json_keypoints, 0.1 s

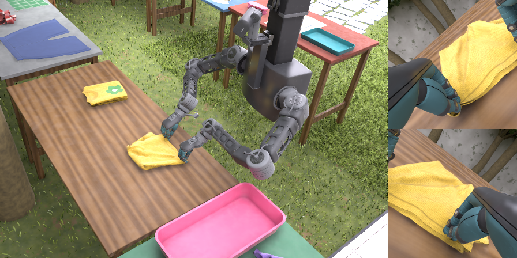R 481 -150 31, 14 3 -99, 98 16 15, 0, tips 13 48 123, 22 48 125, 4 46 125, -13 47 122. L 466 21 30, 14 -1 -99, -99 9 -14, 0, tips 16 -40 125, 21 -52 126, 9 -53 126, -12 -47 122. Base. Camera 1093 1227 1335, -37 -68 -63, -90 44 6
{"right": {"points": [463.4, -153.7, 150.0, 470.8, -151.7, 29.8, 490.3, -148.5, 32.7], "thumb": [13.5, 47.8, 123.0], "index": [22.2, 48.0, 125.0], "middle": [3.9, 45.9, 124.6], "ring": [-12.8, 46.9, 121.6]}, "left": {"points": [448.7, 22.2, 149.2, 455.9, 21.9, 29.0, 475.6, 20.1, 31.9], "thumb": [15.8, -39.7, 125.4], "index": [21.2, -51.6, 126.0], "middle": [8.9, -52.8, 126.0], "ring": [-12.5, -47.0, 121.9]}, "base": [0.0, 0.0, 0.000]}

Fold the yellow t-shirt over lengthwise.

{"right": {"points": [463.1, -153.6, 151.4, 470.5, -151.6, 31.2, 490.0, -148.4, 34.1], "thumb": [18.0, 63.3, 111.9], "index": [19.2, 36.5, 117.9], "middle": [4.7, 42.2, 121.1], "ring": [-12.8, 48.8, 121.6]}, "left": {"points": [447.5, 22.0, 149.9, 454.1, 21.6, 29.7, 473.8, 19.7, 32.5], "thumb": [21.7, -84.5, 97.7], "index": [18.4, -23.7, 111.0], "middle": [4.9, -38.9, 118.2], "ring": [-12.5, -47.6, 121.9]}}
